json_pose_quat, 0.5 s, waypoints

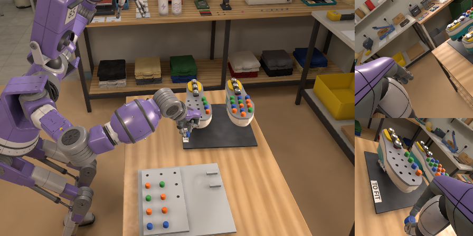R 609 -294 154, 3 3 -100, 74 67 4, 5, tips 15 32 124, 16 59 125, 7 45 63, -10 43 56. L 421 330 358, 0 0 -100, -100 0 0, 96, tips 15 12 123, 21 -106 124, 4 -106 125, -13 -107 122. Base. Camera 494 -1205 911, 7 79 -60, 100 -10 -1
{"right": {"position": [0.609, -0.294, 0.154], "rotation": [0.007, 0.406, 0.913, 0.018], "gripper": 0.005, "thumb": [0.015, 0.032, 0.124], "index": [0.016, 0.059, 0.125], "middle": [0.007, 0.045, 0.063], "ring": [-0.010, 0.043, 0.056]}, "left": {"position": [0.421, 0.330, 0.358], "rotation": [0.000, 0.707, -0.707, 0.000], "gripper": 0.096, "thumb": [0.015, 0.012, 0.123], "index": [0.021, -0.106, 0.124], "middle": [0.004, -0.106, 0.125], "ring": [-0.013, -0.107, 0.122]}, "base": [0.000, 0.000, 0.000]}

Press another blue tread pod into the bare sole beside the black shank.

{"right": {"position": [0.646, -0.168, 0.195], "rotation": [0.008, 0.406, 0.913, 0.019], "gripper": 0.000, "thumb": [0.016, 0.044, 0.120], "index": [0.017, 0.047, 0.121], "middle": [0.007, 0.044, 0.063]}}
